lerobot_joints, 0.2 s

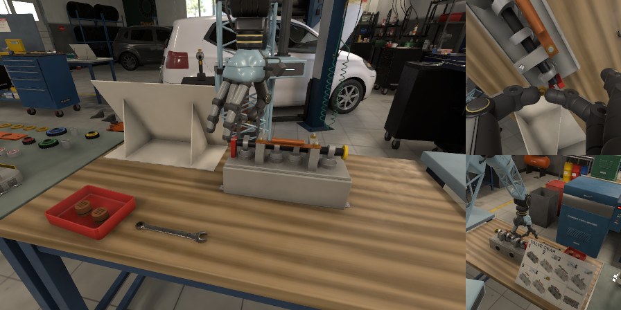R joints 16 32 0 110 0 39 43, 658 -168 192, 0 0 -100, 51 -86 0, 5, tips 0 -17 159, 30 95 176, 0 12 161, -30 98 175. Torso joints 579. Base. Camera 1221 -312 394, -87 16 -47, 18 98 0
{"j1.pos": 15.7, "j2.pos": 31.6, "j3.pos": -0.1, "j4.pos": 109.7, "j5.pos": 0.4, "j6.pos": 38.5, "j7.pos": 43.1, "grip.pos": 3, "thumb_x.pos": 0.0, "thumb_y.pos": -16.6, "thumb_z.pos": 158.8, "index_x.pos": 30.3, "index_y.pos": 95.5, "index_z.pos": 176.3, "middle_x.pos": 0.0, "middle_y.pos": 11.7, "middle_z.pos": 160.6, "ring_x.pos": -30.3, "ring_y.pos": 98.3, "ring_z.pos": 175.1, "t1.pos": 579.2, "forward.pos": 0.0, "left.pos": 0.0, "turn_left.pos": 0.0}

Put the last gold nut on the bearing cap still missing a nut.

{"j1.pos": 15.2, "j2.pos": 30.6, "j3.pos": 2.5, "j4.pos": 110.2, "j5.pos": -1.3, "j6.pos": 39.4, "j7.pos": 41.0, "grip.pos": 0, "thumb_x.pos": 0.0, "thumb_y.pos": -2.1, "thumb_z.pos": 149.2, "index_x.pos": 30.3, "index_y.pos": 95.7, "index_z.pos": 176.1, "middle_x.pos": 0.0, "middle_y.pos": -9.7, "middle_z.pos": 146.6, "ring_x.pos": -30.3, "ring_y.pos": 96.3, "ring_z.pos": 175.2, "t1.pos": 577.4, "forward.pos": 0.2, "left.pos": 0.0, "turn_left.pos": 0.0}
